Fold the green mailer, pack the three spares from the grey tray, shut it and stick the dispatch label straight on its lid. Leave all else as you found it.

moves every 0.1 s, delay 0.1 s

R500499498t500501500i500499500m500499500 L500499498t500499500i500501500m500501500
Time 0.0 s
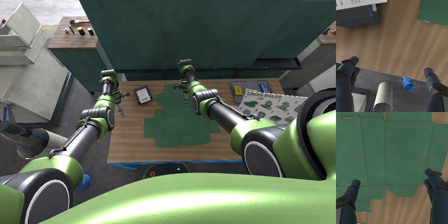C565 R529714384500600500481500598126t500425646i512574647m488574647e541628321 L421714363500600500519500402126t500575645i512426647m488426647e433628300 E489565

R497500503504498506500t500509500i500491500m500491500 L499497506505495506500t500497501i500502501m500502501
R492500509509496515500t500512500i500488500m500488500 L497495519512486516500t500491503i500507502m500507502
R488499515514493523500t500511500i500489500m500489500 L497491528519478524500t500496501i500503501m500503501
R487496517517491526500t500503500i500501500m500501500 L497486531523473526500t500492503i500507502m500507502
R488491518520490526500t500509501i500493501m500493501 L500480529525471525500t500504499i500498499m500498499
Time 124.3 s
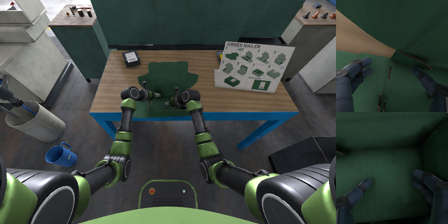C558 R513689383502590543600495505083t500450645i512549646m488549646e549651277 L471684393501585552599491513081t500550645i512452647m488452646e448651277 E500558

L454496490486512496500
L451491500486513497500t500499500
Rt500499500i500497501m500500499 L456488506487512499500
Rt500505500i500494501m500496500 L470490506
Rt500509499i500492500m500493499 L485495504495504500500
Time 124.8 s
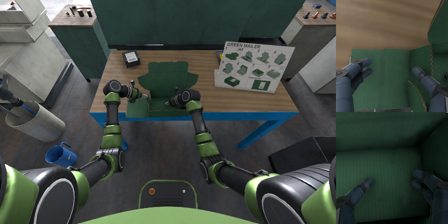C558 R513689383502590543600495505082t500450646i512549647m488549647e549651277 L453682388513593535599487499081t500550645i512452647m488452646e441648286 E500558

Rt500507500i500496500m500493501
Rt500505500i500500499m500494501
Rt500502501i500503500m500495501
Rt500501501i500504500
Rt500500501m500496501
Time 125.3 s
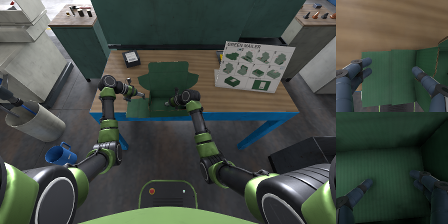C558 R513690383502590543600495505079t500452645i512544647m488551645e550651277 L449680389514594531599486496081t500550645i512452647m488452646e439646289 E500558

Ri500503500
Rt500500501 L501500500
Rm500498502
hold
Rt500500501i500501500
Rm500498501
hold
Rt500499501
L488500492504496503500
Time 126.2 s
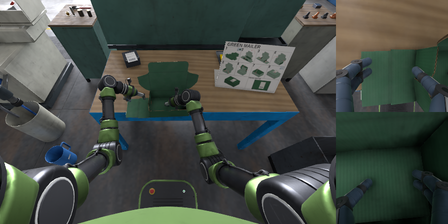C558 R513690383502590543600495505081t500451645i512548647m488551646e550651277 L450680389514594531599487496081t500550645i512452647m488452646e439646289 E500558

L470500479510491506500
L455501467515486509500
L447501462517484511500
L448505458520483511500
L453511455522482512500
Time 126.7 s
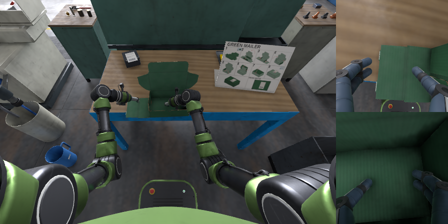C558 R513690383502590543600496505082t500451645i512548647m488550645e550651277 L437680380502590544600495507081t500550645i512452647m488452646e439652274 E500558

L458518450524482512500
L462522448526482513500
L470527455525483512500
L480533467523485511500
L490540481521486510500
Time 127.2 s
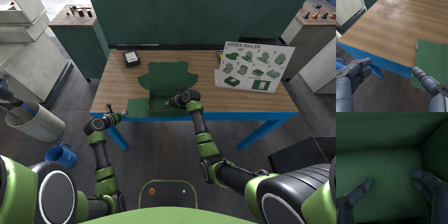C558 R513690383502590543600496505082t500451645i512548647m488550645e550651277 L420685363477571567596503529081t500550645i512452647m488452646e449657239 E500558

L497545491519488510500
L503538498514491508500
L508525502508494505500
L516511504
L524504505502498501500
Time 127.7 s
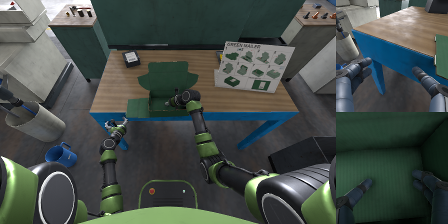C558 R513690383502590544600496505082t500451645i512548647m488550645e550651277 L417700357456546577588505547081t500550645i512452647m488452646e453655226 E500558

L529500504
L532499504501499500500
L531494505500502499500
L529488506499507496500
L527483507498511494500
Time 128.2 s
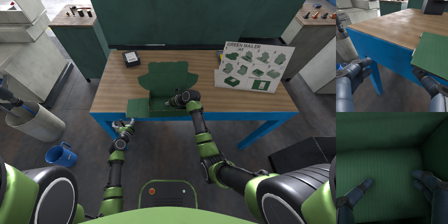C558 R513690383502590544600496505082t500450645i512548647m488550645e549651277 L428700358454544577587505549081t500550645i512452647m488452646e449654224 E500558

L527482507498512493500
L530482508498512493500
L532484509498511494500
L529485513496514492500t500502500
R502517498498500498500 L520485517494519490500
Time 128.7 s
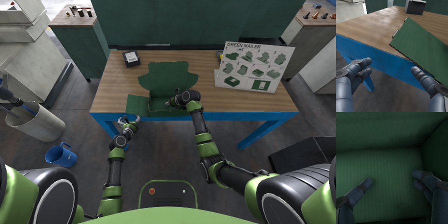C558 R513690383502590544600496505081t500451645i512548647m488550645e550651278 L440693361471549582594498534078t500547645i512452647m488452646e449654224 E500558

L513484520492523488500t500503500
L508484523491526487500
L510484526489527487500
L513483528488527487500
L518481529487524490500
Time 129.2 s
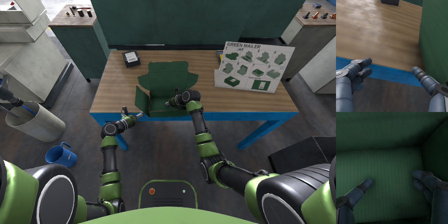C558 R513690383502590544600496505082t500451645i512548647m488550645e550651277 L447688367502558581599487508080t500549645i512452647m488452646e448657239 E500558

L523481528487520493500
L520484522489514496500
L513491513
L506496506
hold
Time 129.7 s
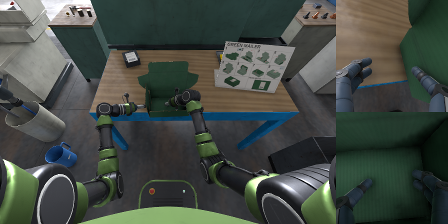C558 R513690383502590543600496505082t500451645i512548647m488550645e550651277 L455681377532569565595474482080t500549645i512452647m488452646e443656261 E500558

hold
hold
L503490502500498501500
L505479503500497503500
L506470503500496504500
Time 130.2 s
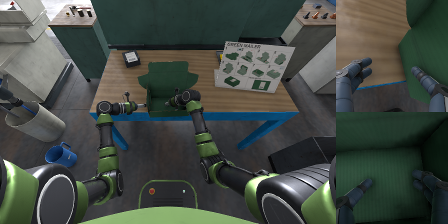C558 R513690383502590543600496505081t500451645i512548647m488550645e550651277 L456680377532569565595474482080t500549645i512452647m488452646e442655262 E500558

L507467503500496505500t500502500
L507466503500496505500
L507467504500496505500t500502500i500501500m500501500
L510471504499495505500
L514478505499495505500t500499500i500504500m500504500
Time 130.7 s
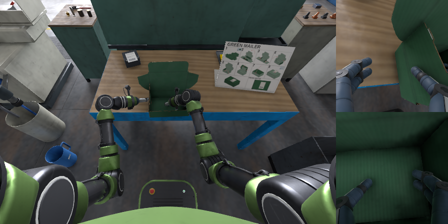C558 R513690383502590543600496505082t500451645i512548647m488550645e550651277 L458667378523571566597480487079t500548646i512452647m488452646e443655263 E500558

L521489507499495506500t500494500i500505500m500505500
L527499509500494506500t500484499i500512500m500512500
L529509511500494507500t500477496i500517498m500518498
L528517512500493507500t500502500i500501500m500501500
L523524512501492508500t500512501
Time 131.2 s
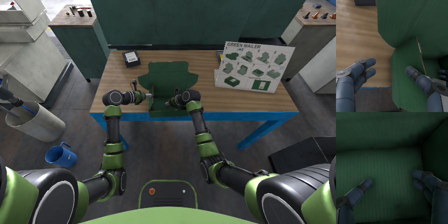C558 R513690383502590544600496505082t500451645i512548647m488550645e550651277 L466662381512573567599488495052t500532644i512463646m488463646e446655265 E500558

L519528512501491509500t500514503i500497501m500497501
L514531512502491510500t500510501m500501500
L509532513502491510500t500498501i500504500m500504500
L503532514503491510500t500496500i500505500m500505500
L498530515502492509500t500490500i500505500m500505500
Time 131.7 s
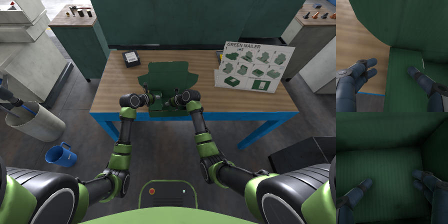C558 R513690383502590544600496505082t500450645i512548647m488550645e549651277 L472673386495573568600501507061t500541646i512463647m488463646e448655264 E500558

L496525514501496505500t500495500i500505500m500505500
L495520513499500501500t500495500i500505500m500505500
L495517511498502498500t500501500i500505500m500505500
L495516511497503497500i500505500m500505500
L496515510495504495500t500494499i500504499m500503499
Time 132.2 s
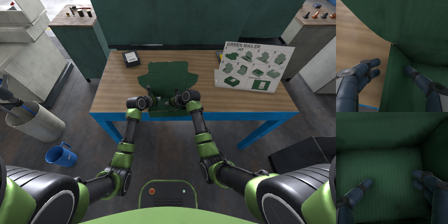C558 R513690383502590544600496505082t500450645i512548647m488550645e549651277 L471682391487572569599507512048t500534646i512469647m488469647e449655267 E500558

L496513509492505494500t500492499i500502499
L496511509491505493500t500491499i500502499m500502499
L497510508491506493500t500493499i500503500m500503500
L497508506493504495500t500493499i500504500m500504500
L498505504t500493499i500504500m500504500
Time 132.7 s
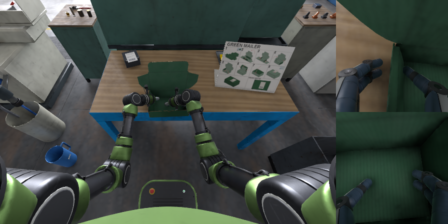C558 R513690383502590544600496505082t500450645i512548647m488550645e549651277 L470687394498578562600499505039t500530645i512474646m488474646e448653273 E500558

Lt500492498i500504499m500504499
Lt500491498i500503499m500503499
Lt500491498i500503499m500503499
Lt500490498i500503499
Lt500490498m500503499
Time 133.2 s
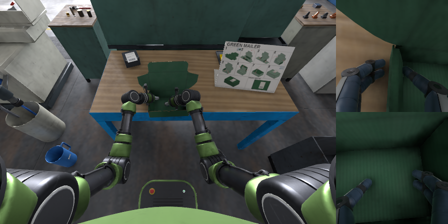C558 R513690383502590544600496505082t500450645i512548647m488550645e549651277 L470688395501581559600496503032t500528644i512479645m488479645e447652276 E500558

Lt500487497i500505499m500505499
hold
Lt500487497i500504499m500504499
Lt500486497i500503500m500503500
Lt500486496i500503499
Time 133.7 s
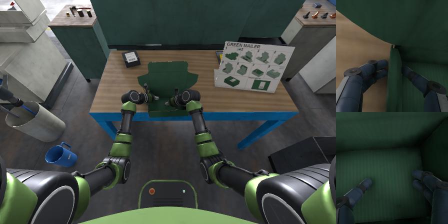C558 R513690383502590544600496505082t500450645i512548647m488549645e549651277 L470688395501581559600496503024t500525644i512484644m488484644e447652276 E500558

Lt500485496m500503500
Li500503499m500503499
Lt500484495
Lt500483495i500504499m500503499
Lt500483494m500504498
Lt500482494i500505498
Lt500481493m500505498
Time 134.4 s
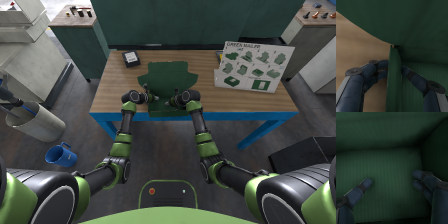C558 R513690383502590544600496505082t500450645i512548647m488549645e549651277 L471688395501581559600496503021t500524644i512486644m488486644e447652276 E500558

Li500506498
Lt500480493m500506498
Lt500479492i500507497
Lm500507497
Lt500478492i500508497m500508497
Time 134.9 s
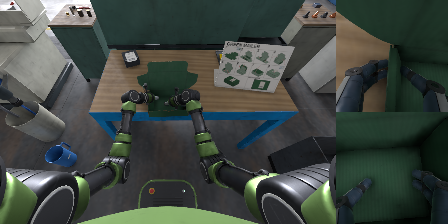C558 R513690383502590544600496505082t500450645i512548647m488549645e549651277 L471688395501581559600496503020t500524644i512486644m488486643e447652276 E500558

Lt500477491
Li500509497m500509497
Lt500476490i500510496m500509496
Lt500474489i500514495m500513495
Lt500475490i500514495m500514495
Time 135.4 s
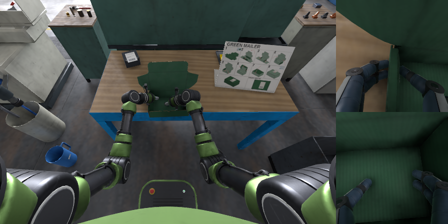C558 R513690383502590543600496505082t500450645i512548647m488549645e549651277 L470688395501581559600496503015t500520643i512487643m488487643e447652276 E500558

Lt500477490i500514494m500514495
Lt500482492i500515494m500515494
Lt500481492
Lt500480491
L499501500501500500500t500481492i500513495m500513495
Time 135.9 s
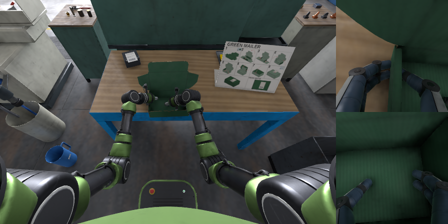C558 R513690383502590543600496505082t500450645i512548647m488550645e549651277 L470688395501581559600497503004t500512641i512492643m488492642e448652276 E500558

L499503501506501499500t500486495i500508497m500509497
L499504500512503498500t500490497i500506498m500506498
L499505500516504498500t500493498m500505498
L499506501519504497500t500494499i500505498m500504499
L499507501520504497500t500495499i500504499m500503500
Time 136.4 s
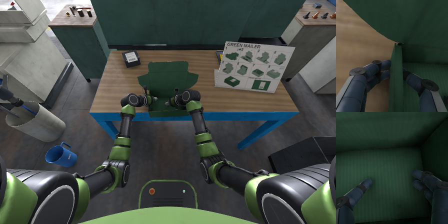C558 R513690383502590544600496505082t500450645i512548647m488550645e549651277 L470688395503574567600495500005t500513643i512491644m488491643e447653272 E500558

L500507501520504497500t500496499m500502500
L500507501520504497500t500494498i500505498m500504499
L500508501520504498500t500494498m500503499
L500509500517503499500t500493498i500502499m500502500
hold
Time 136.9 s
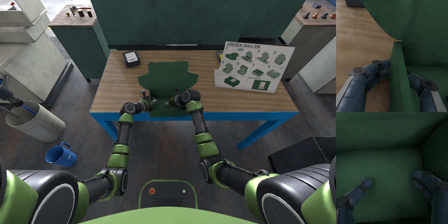C558 R513690383502590544600496505082t500450645i512548647m488550645e549651278 L470688395510557581599491494006t500513643i512490644m488490644e446655265 E500558

Li500503499
L500512498i500504499
hold
hold
R501511498 L501505497t500492497i500506498m500506498
R501506500 L501497499t500486494i500511496m500510496
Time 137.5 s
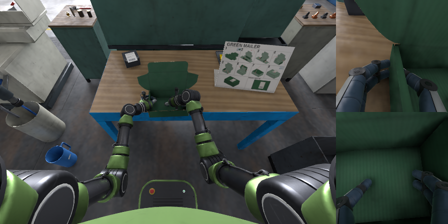C558 R513690384502590544600496505082t500450645i512548647m488549645e549651278 L470687396510551585599494492006t500512644i512489645m488489645e446655265 E500558

R501505507498501498500 L503495508t500484492i500513495m500512495
R502505516 L504495518508504499500t500484492m500513495
R503505524500502498500 L504495527i500513495
R504506528 L504496530505503500500
R505507529500503499500 L504497531504502500500
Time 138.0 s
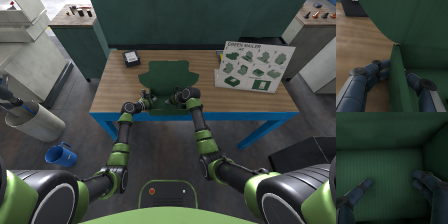C558 R514689386502591542600495505082t500450645i512548647m488550646e549650281 L471686400513549586599491489004t500512644i512490645m488490645e446654268 E500558

R505506529t500501500 L505497535504502500500
R505506528 L504497533503502500500
R504506526500502498500 L504497529
R503508517 L503497520
R503510508 L502497510
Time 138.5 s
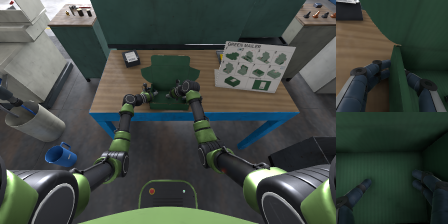C558 R515689397503591542600495502082t500449645i512548647m488549646e548645290 L473686411517549586599491486004t500512644i512491645m488490645e446650281 E500558

L501497503
R502510500499500499500
hold
hold
hold
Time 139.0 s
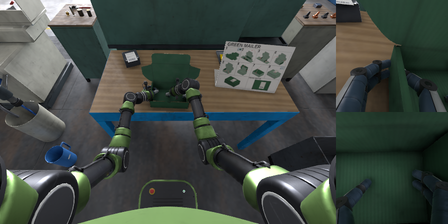C558 R515689401504590542600496501082t500449645i512548647m488549646e547644293 L473686415518548586598491485004t500512644i512491645m488490645e446648284 E500558

hold
L501499498503502500500t500476487i500517492m500517492
L502501497503504500500t500481490i500514494m500514494
L502500497499504501500t500493497i500505498m500505498
L502499496495502501500t500502500i500500499m500499500
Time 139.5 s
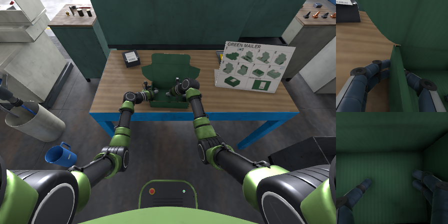C558 R515689401504591542600495501082t500449645i512548647m488549646e547643293 L473686415519548586598491483004t500511643i512490645m488490645e446648285 E500558

L502497496493501501500t500503500i500499500m500498500
L501496496491500501500t500504500i500498499m500498499
L501497496488500502500t500505500i500497500m500497500
L501499497487499502500t500514501i500485500m500486500
L501499498487499502500i500485501m500486501
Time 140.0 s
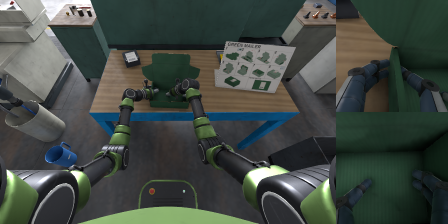C558 R515689401504590542600495501082t500449645i512548647m488549646e547643293 L474685414518557580598492483012t500516644i512487645m488487645e446647286 E500558

L501499499488498502500t500510501i500488501
L501499499488498502500t500504501
L501495498488498502500t500505501i500495501m500494501
L501479494490497503500t500512501i500488501m500487501
L500462489490497504500t500515500i500485500m500485500
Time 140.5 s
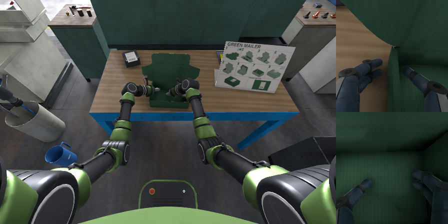C558 R515689401504590542600495501082t500449645i512548647m488549646e547643293 L474685414515569571599492487038t500528645i512473646m488473646e447645291 E500558

L496453482488497505500m500488500
L489454478483497506500
L477468478479496507500
L468485481478496507500
L473503488484497505500
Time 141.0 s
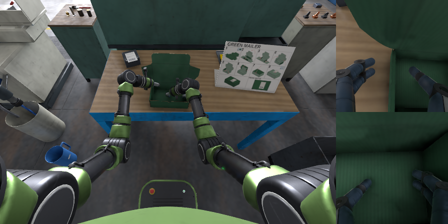C558 R515689401504590542600495501082t500449645i512548647m488549646e547643293 L470669406507583555600496492069t500544645i512458647m488458647e447644293 E500558

L484514494
L494519498
L499518499
L500517499
L500516499
